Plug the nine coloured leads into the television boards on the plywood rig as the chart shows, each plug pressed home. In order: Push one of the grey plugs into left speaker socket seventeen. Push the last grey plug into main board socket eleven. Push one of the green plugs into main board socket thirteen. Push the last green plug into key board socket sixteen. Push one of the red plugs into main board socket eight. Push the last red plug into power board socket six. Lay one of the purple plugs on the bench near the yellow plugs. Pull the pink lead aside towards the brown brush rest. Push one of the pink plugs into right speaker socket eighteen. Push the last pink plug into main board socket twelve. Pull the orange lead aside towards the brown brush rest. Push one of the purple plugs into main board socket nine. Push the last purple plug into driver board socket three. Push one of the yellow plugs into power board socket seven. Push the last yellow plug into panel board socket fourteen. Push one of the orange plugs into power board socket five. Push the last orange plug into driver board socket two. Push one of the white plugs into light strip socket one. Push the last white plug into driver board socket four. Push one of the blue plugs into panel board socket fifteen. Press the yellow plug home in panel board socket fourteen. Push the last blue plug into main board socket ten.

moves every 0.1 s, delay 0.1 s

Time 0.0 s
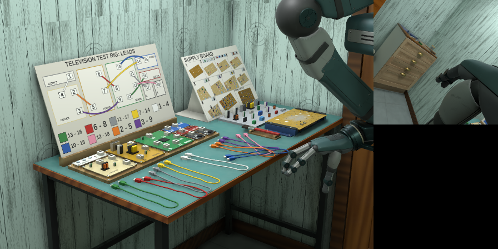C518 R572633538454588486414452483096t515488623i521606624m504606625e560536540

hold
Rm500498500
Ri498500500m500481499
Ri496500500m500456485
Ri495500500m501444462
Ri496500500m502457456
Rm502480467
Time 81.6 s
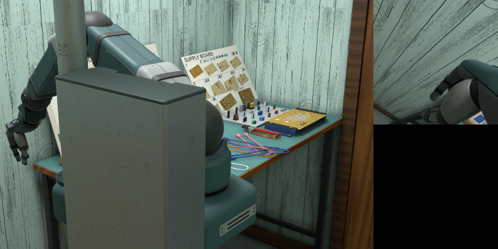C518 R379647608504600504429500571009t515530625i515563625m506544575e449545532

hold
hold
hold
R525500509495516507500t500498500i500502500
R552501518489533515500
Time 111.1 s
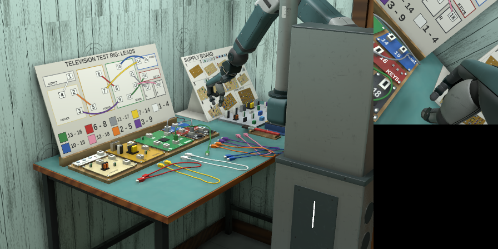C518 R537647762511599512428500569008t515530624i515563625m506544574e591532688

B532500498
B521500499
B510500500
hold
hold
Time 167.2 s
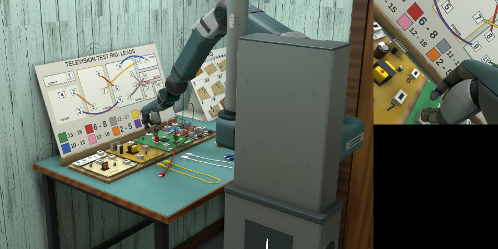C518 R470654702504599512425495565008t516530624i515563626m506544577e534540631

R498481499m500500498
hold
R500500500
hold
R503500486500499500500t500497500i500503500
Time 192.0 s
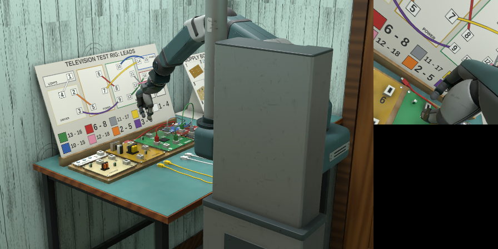C518 R465646712505600504439500579010t515529624i515565625m507543575e525551624

hold
R498510510502503503500t500501500
R495520521504505506500
R494527526505506508500
R493526526505506508500
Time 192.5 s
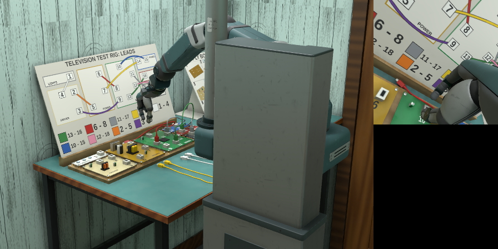C518 R463654720498600509445492583009t515530624i515565625m507543575e525561627

R494525521505504507500
R494524516504503505500
R495522510
R496520506
R498517503501500501500
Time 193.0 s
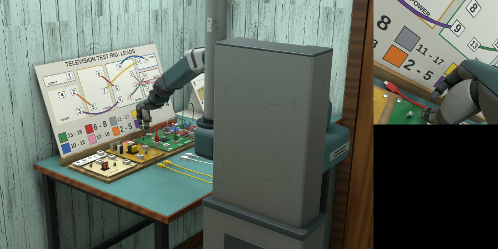C518 R461664726493599513448485584009t515530624i515565625m507543575e525580629

R499514501
R500508500
hold
hold
hold
Rt500505500i500495500
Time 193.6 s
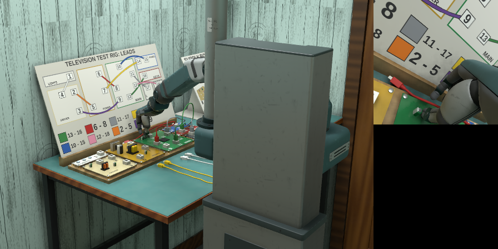C518 R460668727492599513448485584009t515530624i515565625m507543575e525585628

hold
Rt500505500i501495500
Rt500505500i501495500
Rt500504500i501495500
Rt499504500i500495500
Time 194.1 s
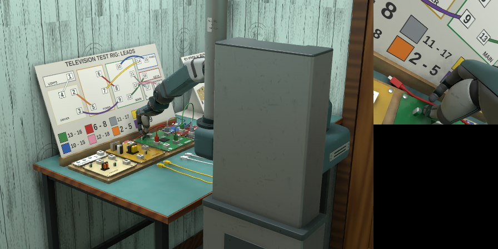C518 R460668727492599513448484584000t515537625i516557626m507543575e525585628

Rt499505500i500495500
Rt500505500i501495500
Rt500506500i501494499
Rt500508499i501493498
R500500500i500495499
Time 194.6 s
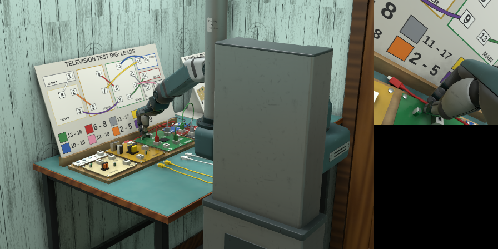C518 R460668727492599513448484584000t515540626i516555626m507543575e525585628

Rt500506498i501493498m500500499
Rt501510496i502488496m500500497
Rt502515495i503485495
R500499500m500500497
R500498499m500500497
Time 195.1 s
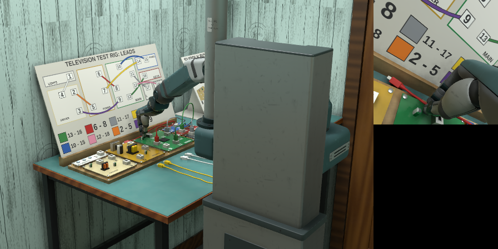C518 R460668727492599513448484584000t516539626i518553626m507543571e525585628

R500495499m500500497
R500492498i501486495m500500497
R500489497m500500497
R500486496m500500497
R500483495m500500497
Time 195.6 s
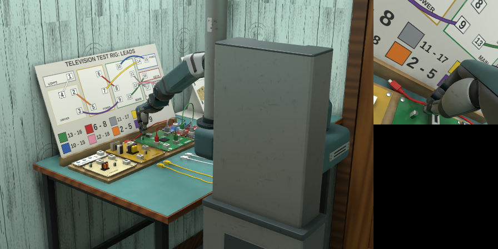C518 R460664726492599513448484584000t516539626i517553626m507544567e525578628

R501481493499499499500m500500497
R501479491498499499500
R501477490498499499500m500501498
R502475488497499498500
R503475486497499498500
